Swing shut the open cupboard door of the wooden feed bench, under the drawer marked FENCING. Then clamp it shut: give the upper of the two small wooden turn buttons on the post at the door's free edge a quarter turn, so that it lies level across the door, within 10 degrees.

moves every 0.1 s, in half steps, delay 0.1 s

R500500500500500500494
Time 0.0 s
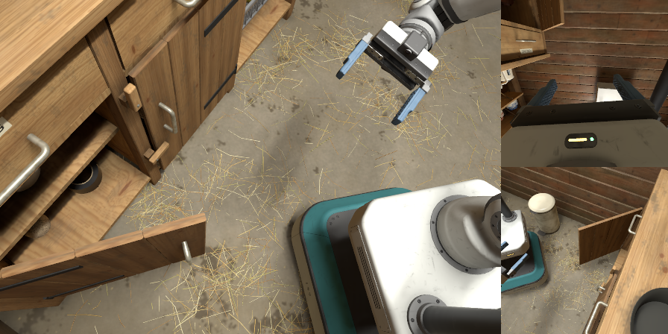C569 R560622325439507421579512440110e616542321

R491502491506498498500
R478508476515494497488
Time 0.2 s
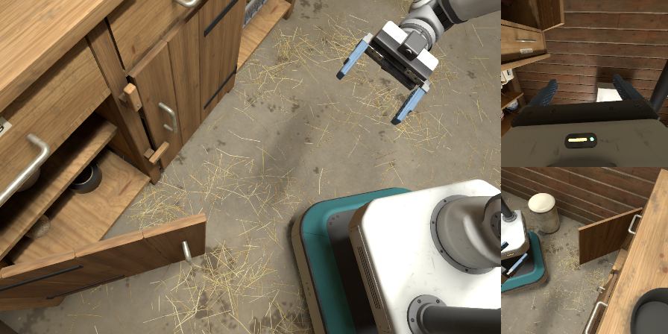C569 R559623324439509421579513440104e615541321

R466512463524490495500
R458516456530486493491
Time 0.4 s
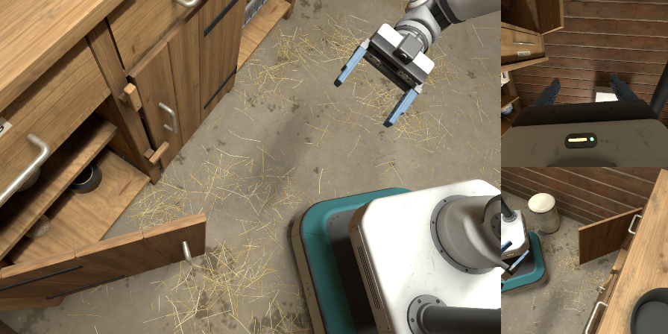C569 R556624321442516420582516445096e614540317

R456518453533486494500
R452520451534486495491
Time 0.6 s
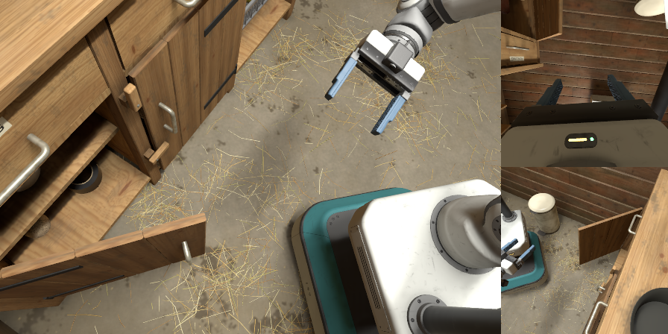C569 R552625317446525419584519450087e613539314

R452520451535484497500
R451520449536484499490
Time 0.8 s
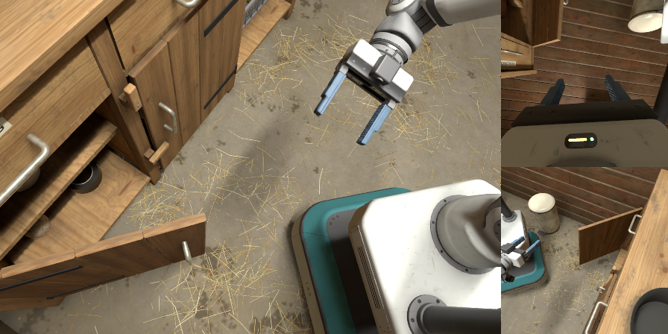C569 R547628311451535420587524457079e612537309

R451520449534484500500
R450522448534484503488
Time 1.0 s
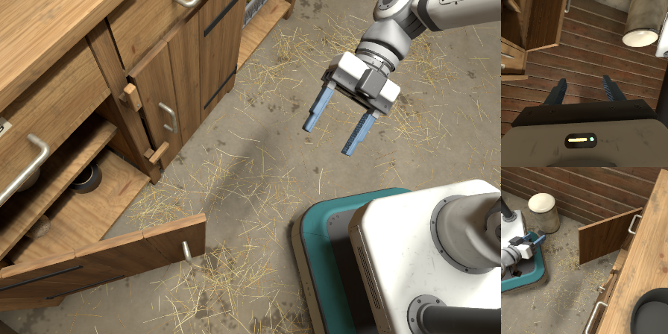C569 R540630304458548423590530469069e610536302

R447524447534486503500
R446524445534486505486
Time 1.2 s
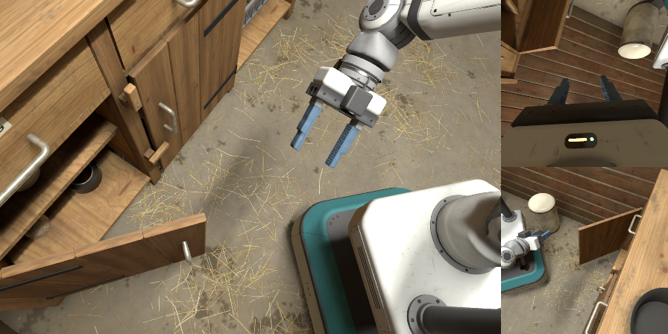C569 R536633300461555426591533476058e610535300

R446526445534486505500
R444530447535486507484
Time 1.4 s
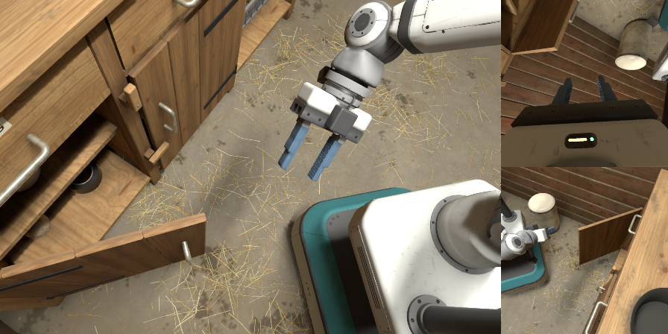C569 R530635294463563432592537485046e609535296

R441530446534486510500
R440532445533486511481
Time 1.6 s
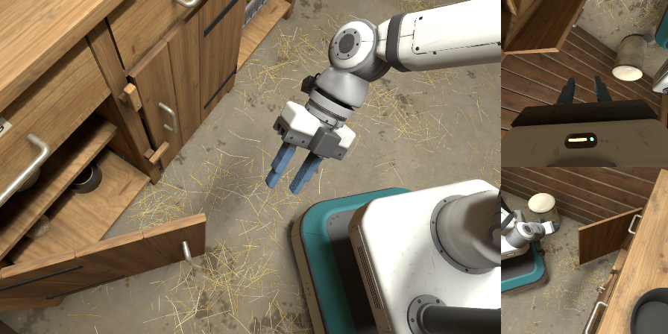C569 R524638288465571439591541495033e607535293

R439534446533488511500
R440536447534490513476
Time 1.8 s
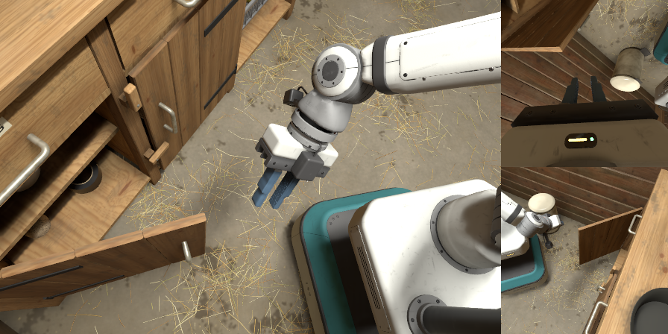C569 R516643281465578448589545508018e603535289

R439538450535492514500
R439538453533494515500
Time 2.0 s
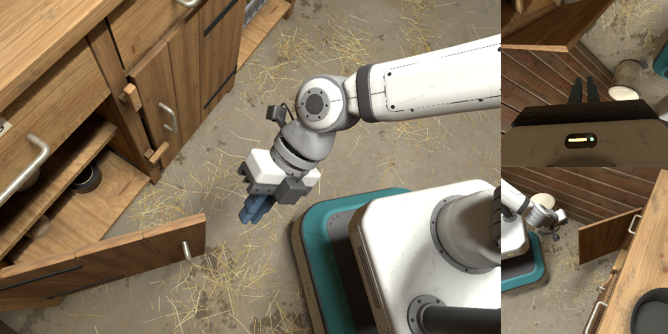C569 R509647275463582457586548517000e599536286

R440540457533496515500
R443542462533496518500
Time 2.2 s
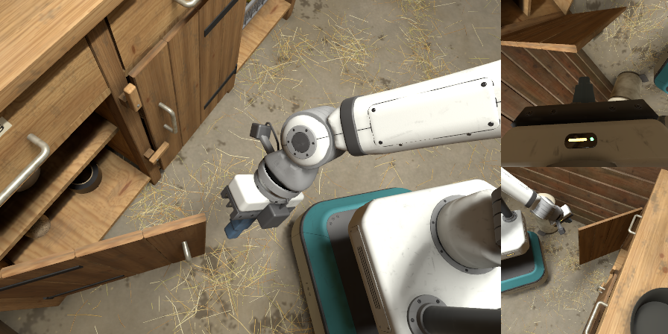C569 R504650272460584464584550523000e597537284

R443544469533498518500
R446544480533500518500
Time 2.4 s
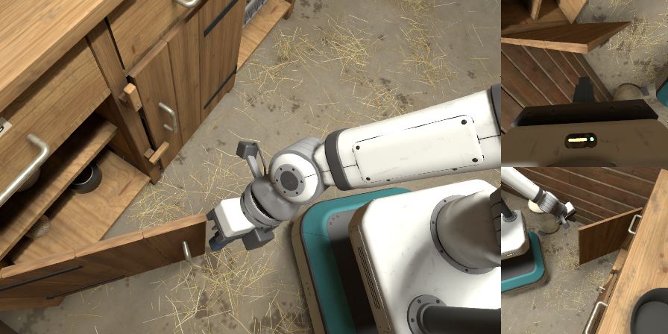C569 R498655268455585474580552530000e593539281

R450544489533502518500
R455544503533504518500
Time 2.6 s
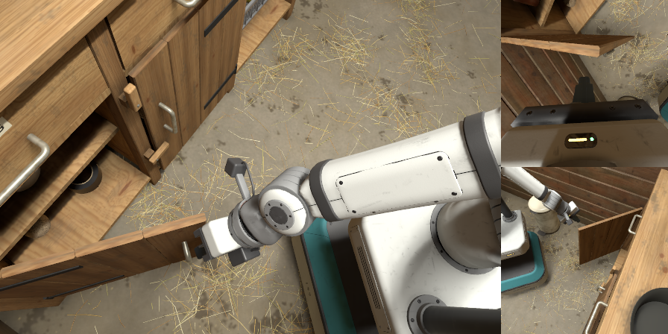C569 R491660266448584487576553538000e585542277

R463542517530508518500
R471536528525508514500
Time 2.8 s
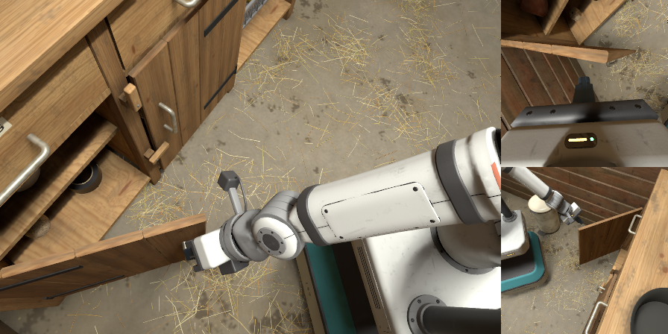C569 R488664267444583495574553542000e583544275

R482522526517506510500
R492510513508504504500
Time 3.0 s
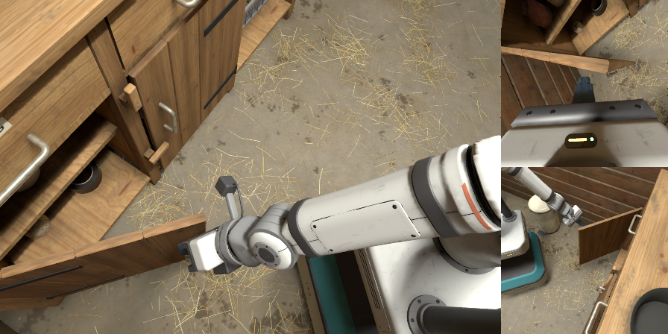C569 R485668270440580504573553544000e578546273

R500502503
hold
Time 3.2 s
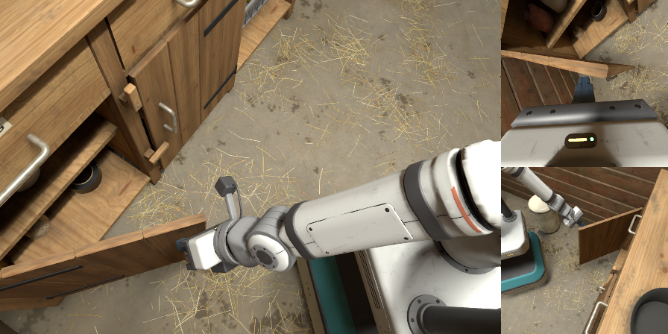C569 R485668270439579506573553544000e577547273

hold
R497498512503500500500
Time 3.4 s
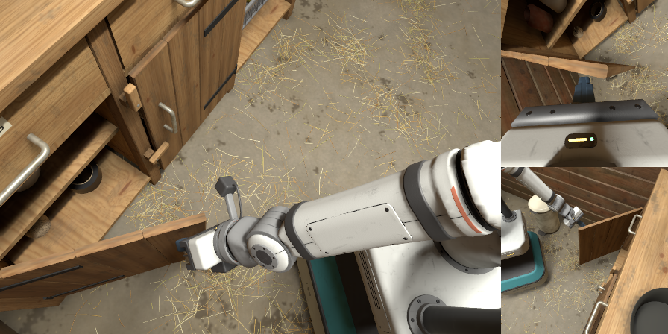C569 R485668270439579506573553544000e577547273

R491498531506500501500
R482500557514498502500
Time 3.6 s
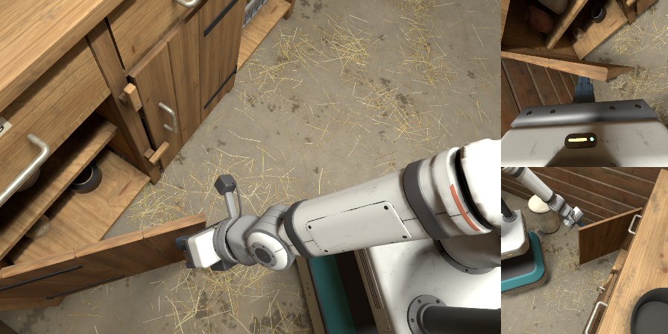C569 R484668273439579508573552545000e576547274

R473500576524494505500
R464500587531492505500
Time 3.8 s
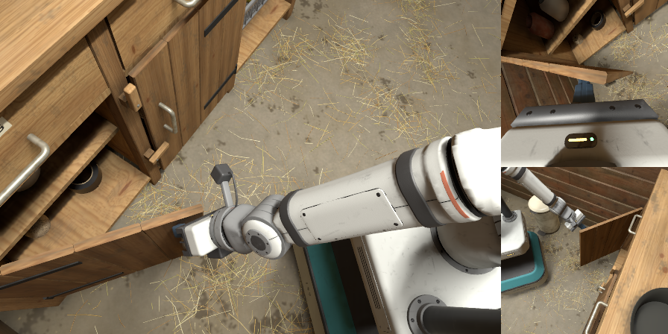C569 R482668279438578511572550549000e576548275

R458500589534490505500
R453500588534490505500
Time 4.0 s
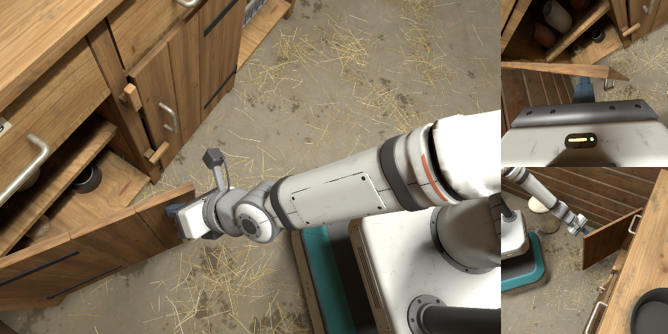C569 R478668289436575518569545557000e573549278

R451498585535490504500
R447498580535490504500
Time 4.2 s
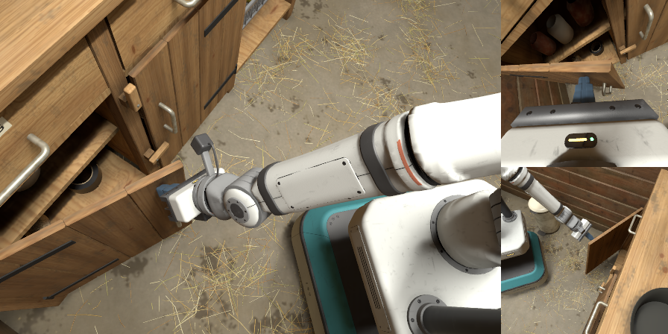C569 R473668298434571524566539565000e570552281

R443500578535490504500
R438500575537492503500
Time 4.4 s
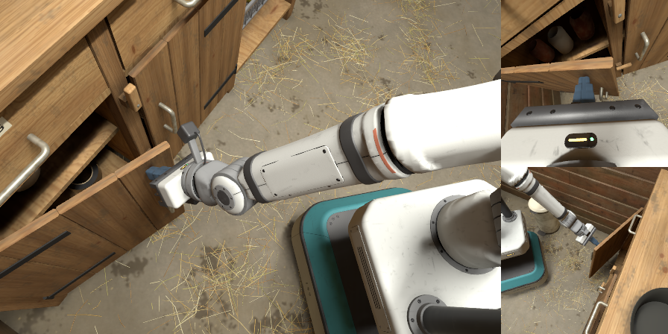C569 R467668306432567531562531572000e566555283

R436498568537492503500
R437498560532492504500
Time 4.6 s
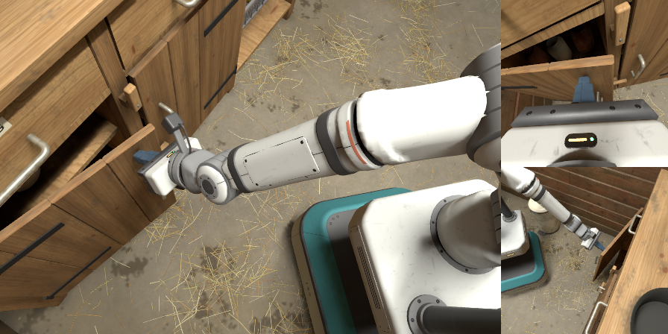C569 R459668316430560539559518579000e560562287

R443500551530492503500
R452500540524494502500
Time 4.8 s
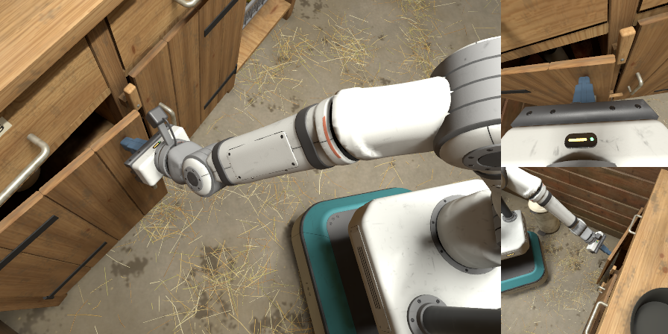C569 R452668322428555543557510582000e556566289

R461498531520496503500
R468498523517496503500
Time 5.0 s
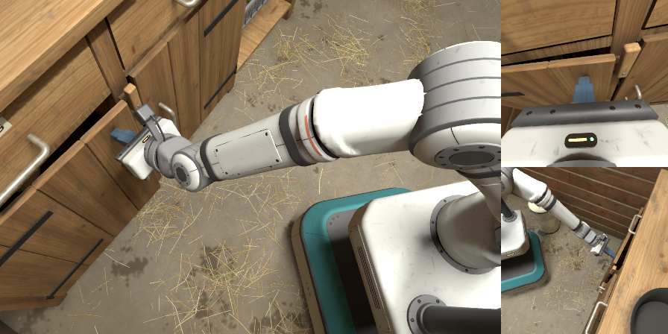C569 R448668325427551546555504583000e554569290

R473500517513496501500
R478498514507498503500
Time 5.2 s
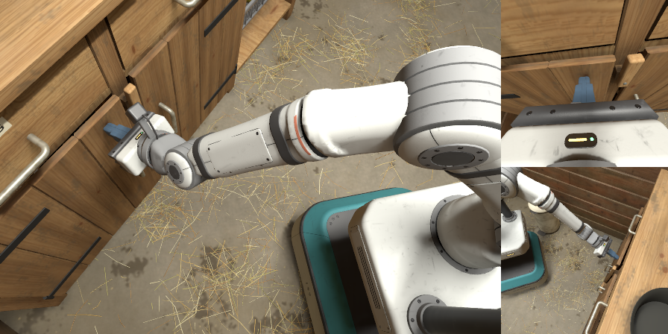C569 R446668327426549547554501584000e553571290

R484498512
R495504504500500500510
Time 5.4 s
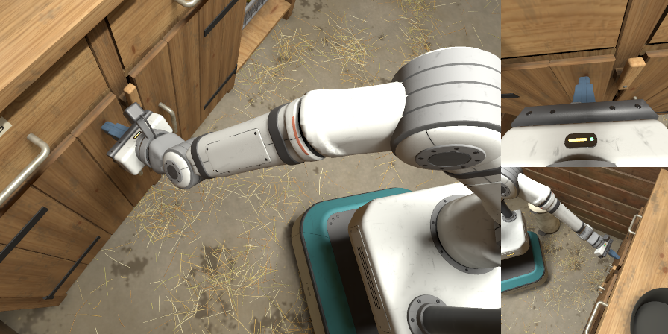C569 R445667327426548547554500584000e552571290

R498502501500500500505
hold
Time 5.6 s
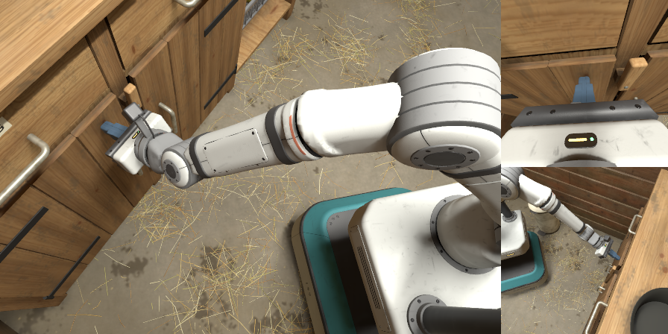C569 R445668328426548547554500584005e552572291

hold
hold
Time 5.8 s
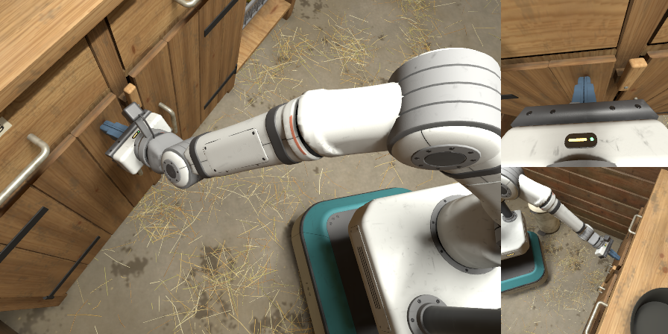C569 R445668328426548547554500584000e552572291

R523500494505500506500
R546502489511500515540
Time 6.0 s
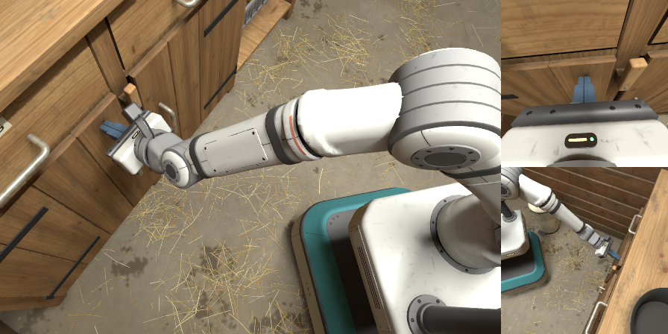C569 R446668327425547548554500584000e552571290

R563504499515500524540
R568506515518500529540
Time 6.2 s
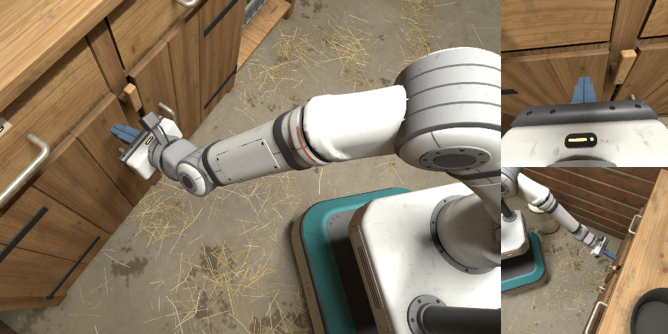C569 R451668326423540549554500584000e553571290

R559508534521500532540
R541508547522500534534
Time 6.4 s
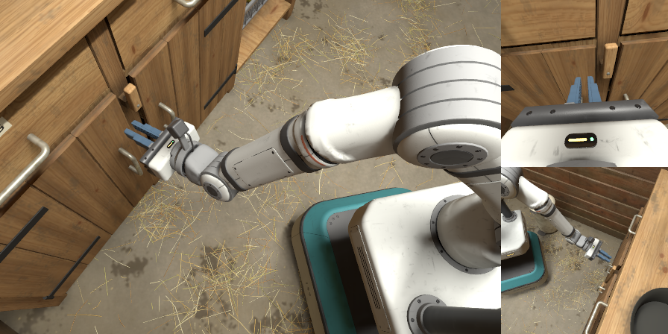C569 R458669328419528551554500584016e553571291

R519506553522502534500
R499504550519502530500
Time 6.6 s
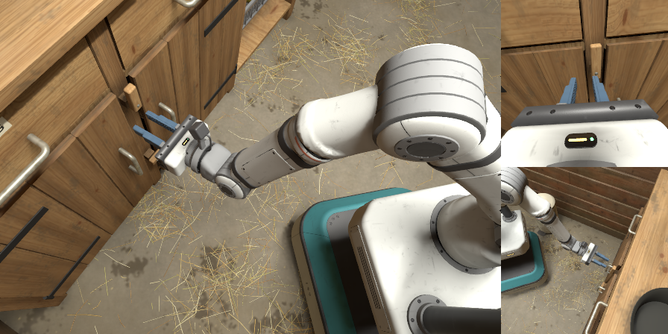C569 R462670335416510554554500584039e548578296

R483502542511500519500
R474502536
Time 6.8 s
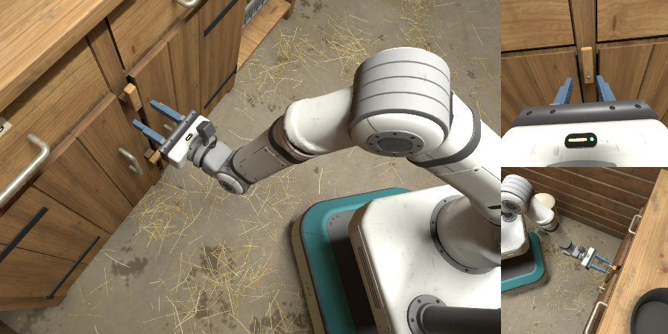C569 R460670340416501554554500584046e546584300

R472498526501500502500
R476500518
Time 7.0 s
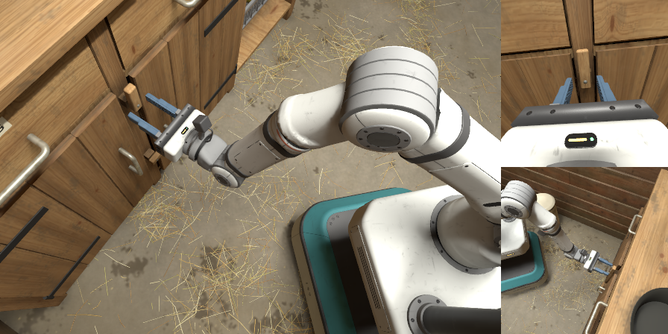C569 R458670342416500554554500584046e546585301

R486498508
hold
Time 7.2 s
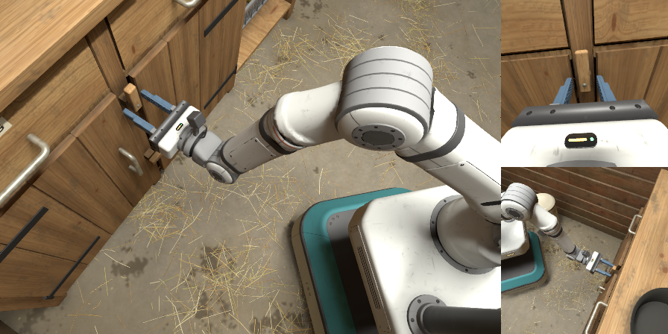C569 R456670344416500554554500584046e545586302

hold
hold
R500504500500500500484
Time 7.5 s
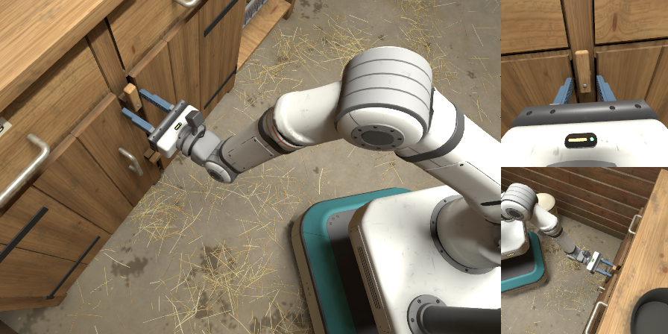C569 R456670344416500554554500584046e545586302

R501506502500500500460
R501504502500500500460
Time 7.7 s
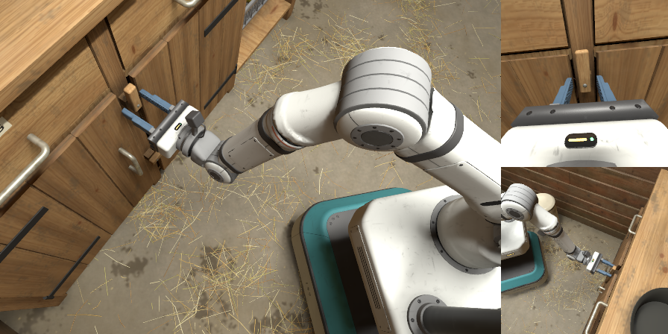C569 R456671344416500554554500584045e545586302

R500502500500500500460
hold
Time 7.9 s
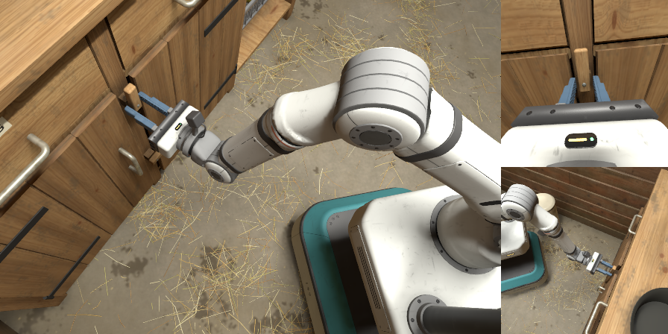C569 R456671344416500554554500584023e545587302

hold
hold
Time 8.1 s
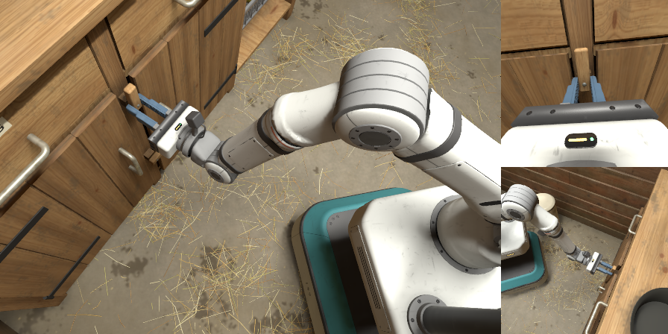C569 R456671344416500554554500584021e545587302

R500500500503500498500
R500500500519500489500
R500500500538500475500
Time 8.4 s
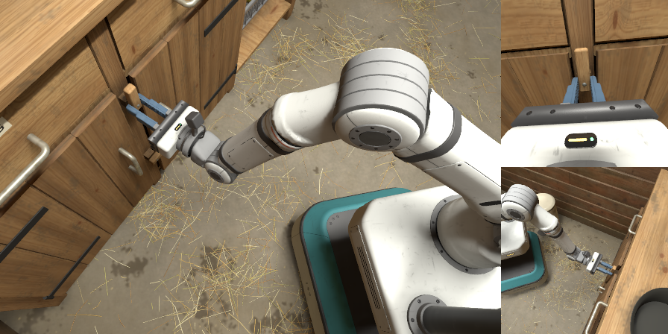C569 R456671344416500554554497584021e545587302

R500500500564500459500
R500500500581500449500
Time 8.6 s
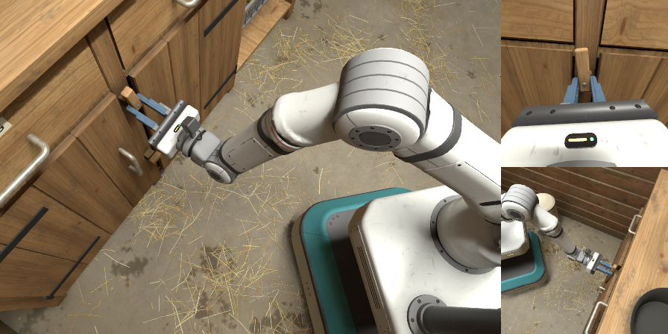C569 R456671344416500554553477582022e545587302

R500500500588500444500
R502500499588500444500
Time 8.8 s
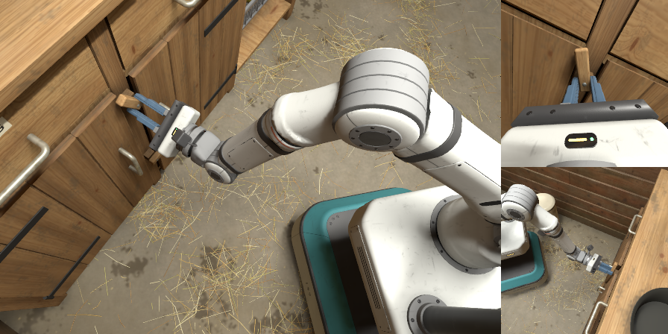C569 R456671344416500554541436564022e545587302

R502500499589500443500
R502500499586500445500
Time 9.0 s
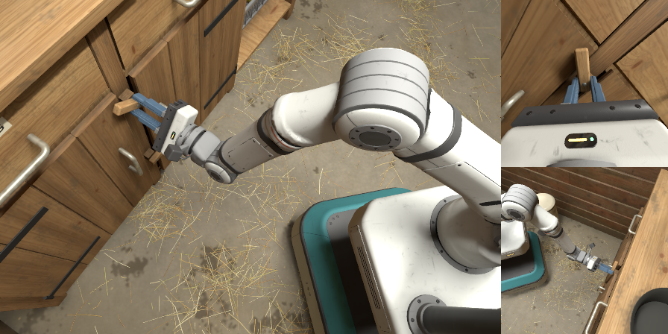C569 R456671344416500554530417547022e545587302

R502500499572500453500
R500500497556500465500
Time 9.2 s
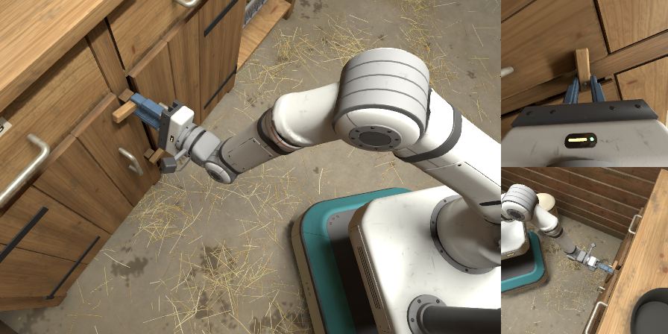C569 R456671344416500554509401514022e545587302

R500500497532500479500
hold
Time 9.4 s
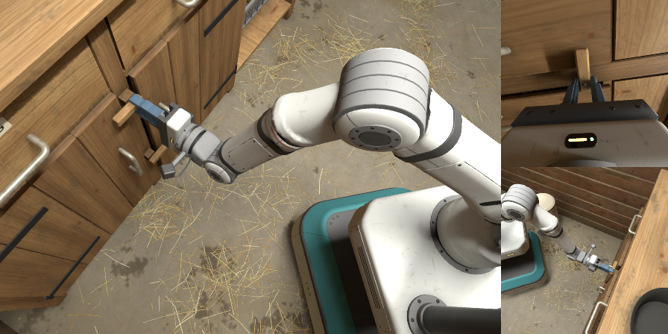C569 R456671344416500554501400502022e545587302

hold
R500500497500500500510
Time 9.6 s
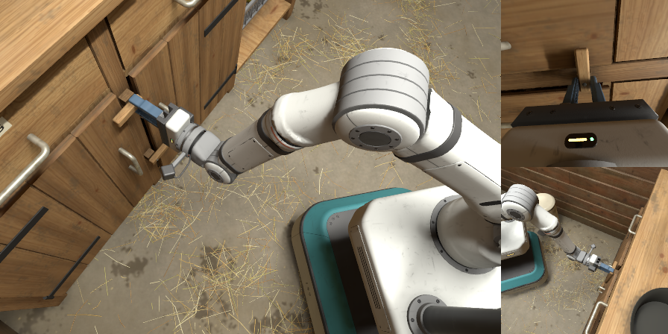C569 R456671344416500554500400500022e545587302

hold
hold
R500500500
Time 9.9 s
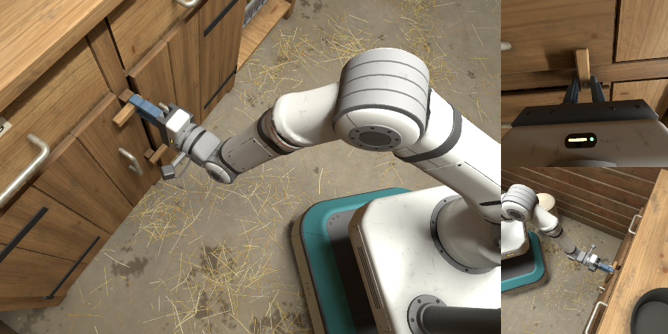C569 R456671344416500554500400500024e545587302

R503500500500500500540
R521500488500500500540
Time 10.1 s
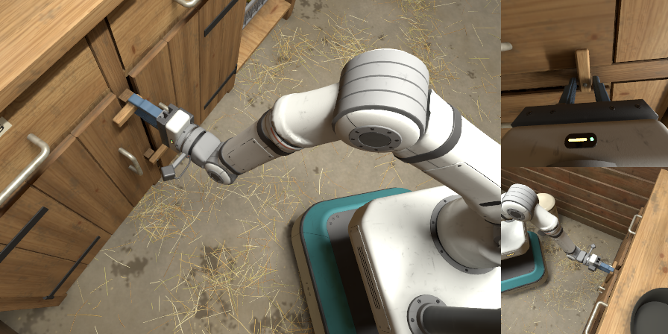C569 R456671344416500554500400500036e545587302

R540498473500500500540
R557498463500500500540
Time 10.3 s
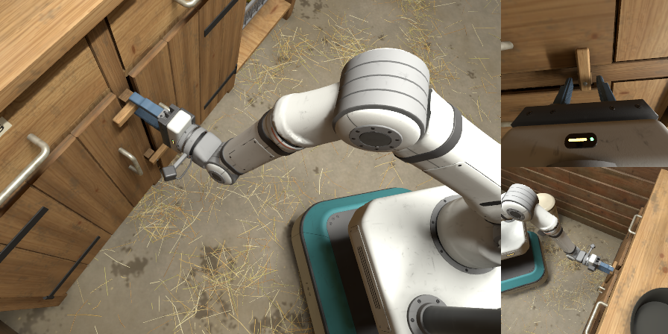C569 R459671342416500554500400500054e545585300

R568500458500500500540
R572500453500500500540
